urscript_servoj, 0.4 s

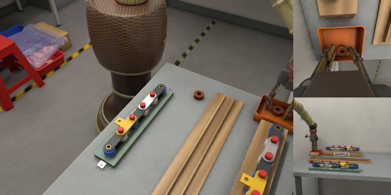R joints 23 55 21 52 0 52 78, 738 -302 808, 0 0 -100, -98 19 0, 52. Torso joints 236. Base. Camera 531 -1027 1481, -27 64 -72, 93 37 -1
servoj([0.4029, 0.9570, 0.3674, 0.9035, -0.0033, 0.9054, 1.3615])
rq_move(154)
set_torso([0.236])
set_base([0.000, 0.000, 0.0000])

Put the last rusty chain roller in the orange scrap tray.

servoj([0.4022, 0.9155, 0.3609, 0.9229, -0.0032, 0.9336, 1.3620])
set_base([0.000, 0.000, 0.0002])
